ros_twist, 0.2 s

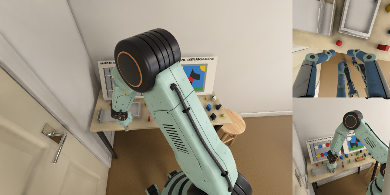R 445 101 831, 25 -10 -96, -68 -73 -10, 36, tips 0 -26 147, 22 13 146, -23 13 147. Base. Camera 41 173 1519, 58 -31 -75, -47 -88 0

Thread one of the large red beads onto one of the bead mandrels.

twist: {linear: {x: 0.016, y: 0.002, z: -0.002}, angular: {x: -0.44, y: -0.15, z: -0.01}}
gripper: {position: 0.036}
thumb: {thumb_x: 0.000, thumb_y: 0.000, thumb_z: 0.000}
index: {index_x: 0.000, index_y: 0.000, index_z: 0.000}
middle: {middle_x: 0.000, middle_y: 0.000, middle_z: 0.000}
cmd_vel: {linear: {x: 0.000, y: 0.000}, angular: {z: 0.00}}
